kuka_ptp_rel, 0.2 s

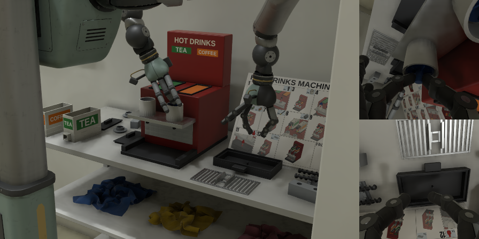R joints 98 48 -125 95 -60 5 43, 524 -320 148, -2 3 -100, -6 100 4, 25, tips 0 -22 145, 23 103 129, 0 21 146, -23 103 129. L joints 93 25 -112 117 -44 -22 28, 474 -39 209, 27 -41 -87, 83 56 -1, 6, tips 0 12 144, 23 -78 145, 0 -11 146, -23 -78 145. Torso joints 842. Base. Camera -630 -861 576, 77 56 -30, 59 -81 2

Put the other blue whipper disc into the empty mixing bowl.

R: GRIP(24.8)
L: PTP_REL {A1 -0.52, A2 -0.08, A3 -0.23, A4 -0.35, A5 0.41, A6 -0.32, A7 -0.52}
L: GRIP(0.0)
